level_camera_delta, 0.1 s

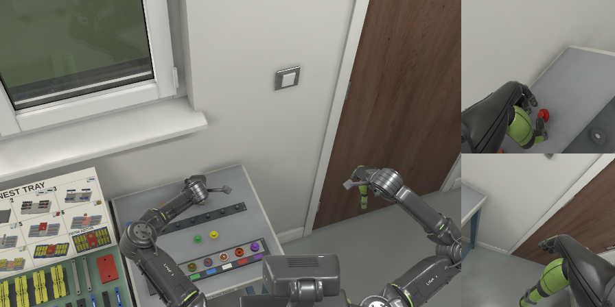R 415 1367 931, 0 100 0, -8 0 100, 96, tips 15 -12 123, 21 106 124, 4 106 125, -13 107 122, -28 104 102. L -102 1590 1063, -1 100 5, 8 5 -100, 13, tips 17 -27 106, 17 -66 108, 7 -44 74, -10 -40 66, -21 -39 59. Base. Camera 2406, 0 78 62, 100 0 0

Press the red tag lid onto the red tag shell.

R500500500 L501500500500500500501t500500500i500500500m500500500r500500499l500500500 B500500500
